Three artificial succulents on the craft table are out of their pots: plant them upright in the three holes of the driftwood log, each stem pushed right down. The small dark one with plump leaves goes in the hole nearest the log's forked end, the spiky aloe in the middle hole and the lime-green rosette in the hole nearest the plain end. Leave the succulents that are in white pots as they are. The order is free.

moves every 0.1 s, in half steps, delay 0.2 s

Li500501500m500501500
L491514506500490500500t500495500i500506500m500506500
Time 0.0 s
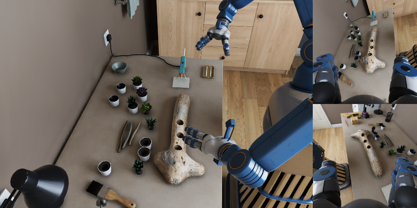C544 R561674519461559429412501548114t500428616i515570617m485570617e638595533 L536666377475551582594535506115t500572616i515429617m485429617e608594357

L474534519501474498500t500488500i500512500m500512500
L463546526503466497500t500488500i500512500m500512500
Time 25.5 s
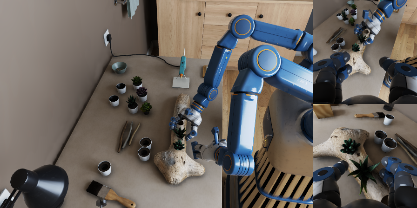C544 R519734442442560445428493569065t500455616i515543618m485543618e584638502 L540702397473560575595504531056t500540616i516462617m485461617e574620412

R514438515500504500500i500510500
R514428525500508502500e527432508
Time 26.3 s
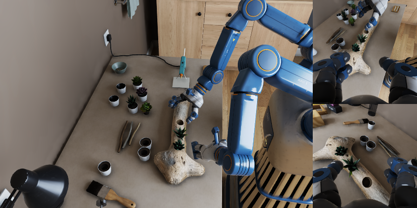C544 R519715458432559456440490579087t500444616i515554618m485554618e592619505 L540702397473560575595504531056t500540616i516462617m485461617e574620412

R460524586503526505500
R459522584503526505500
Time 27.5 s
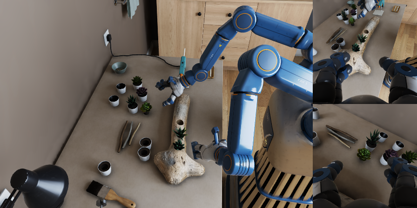C544 R500726498416554491478482596087t500444616i515554618m485554618e587632508 L540702397473560575595504531056t500540616i516462617m485461617e574620412

hold
R480516495
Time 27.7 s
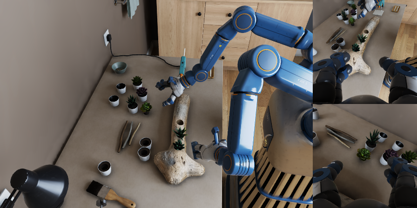C544 R500726498416554491478482596087t500444616i515554618m485554618e587632508 L540702397473560575595504531056t500540616i516462617m485461617e574620412

R459534492
R448546490500498500500
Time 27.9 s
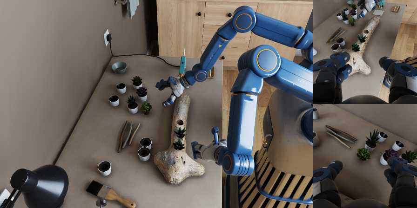C544 R500726498416554491478482596087t500444616i515554618m485554618e587632508 L540702397473560575595504531056t500540616i516462617m485461617e574620412

R442548492
R442546490500498500500
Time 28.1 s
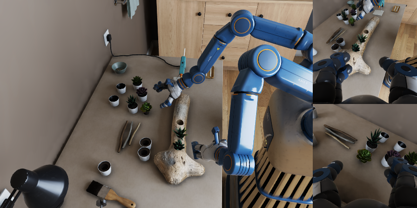C544 R495730497416554491478482596087t500444616i515554618m485554618e585638506 L540702397473560575595504531056t500540616i516462617m485461617e574620412

R444544491
R455536493
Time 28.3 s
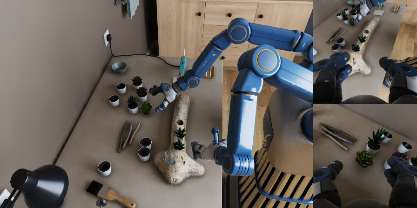C544 R489736496416554490477482596087t500444616i515554618m485554618e583646505 L540702397473560575595504531056t500540616i516462617m485461617e574620412

R468526496
R481514498
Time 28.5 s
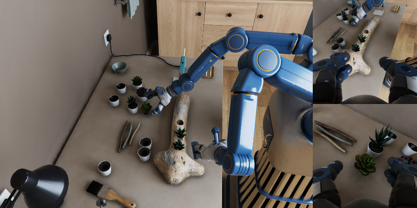C544 R482741495417554489476482596087t500444616i515554618m485554618e582656504 L540702397473560575595504531056t500540616i516462617m485461617e574620412

R494506499
R498500499
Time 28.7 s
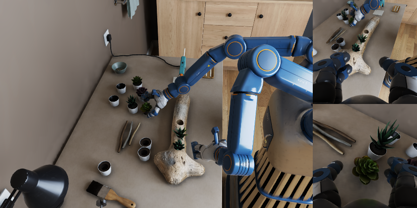C544 R478744495417554489476483596087t500444616i515554618m485554618e582664503 L540702397473560575595504531056t500540616i516462617m485461617e574620412

hold
hold
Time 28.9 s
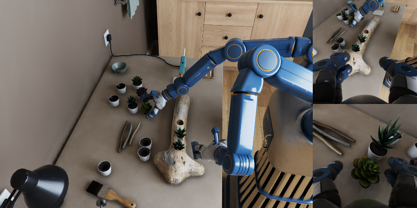C544 R477745495417554490477482596087t500444616i515554618m485554618e582666502 L540702397473560575595504531056t500540616i516462617m485461617e574620412

hold
hold
